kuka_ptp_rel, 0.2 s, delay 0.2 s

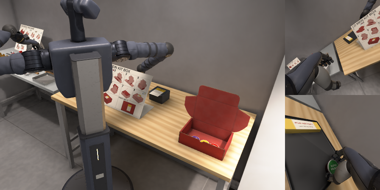R joints 46 84 -90 102 15 -30 89, 441 -495 833, 5 -1 -100, 95 -30 5, 44, tips 15 15 124, 21 70 126, 4 77 125, -12 69 122, -28 70 109. L joints 61 75 -38 129 98 -71 3, 419 222 1177, 6 -7 -100, -64 76 -10, 66, tips 15 -6 124, 21 -87 125, 4 -87 125, -12 -88 122, -28 -90 109. Torso joints 770. Base. Camera -1110 162 1696, 79 -36 -50, -40 -92 2

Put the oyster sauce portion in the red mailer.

R: PTP_REL {A1 2.65, A2 4.46, A3 3.92, A4 4.58, A5 10.35, A6 -3.15, A7 -9.46}
R: GRIP(26.2)
R: SET_thumb({thumb_x 0.2, thumb_y 1.4, thumb_z -0.5})
R: SET_index({index_x 0.1, index_y -2.6, index_z -0.9})
R: SET_middle({middle_x 0.0, middle_y -1.5, middle_z 0.2})
R: SET_ring({ring_x 0.0, ring_y -2.6, ring_z -1.0})
R: SET_little({little_x 0.0, little_y -2.2, little_z 0.0})
L: PTP_REL {A1 0.07, A2 -0.18, A3 -0.06, A4 -0.07, A5 -0.11, A6 -0.11, A7 0.07}
L: GRIP(65.9)
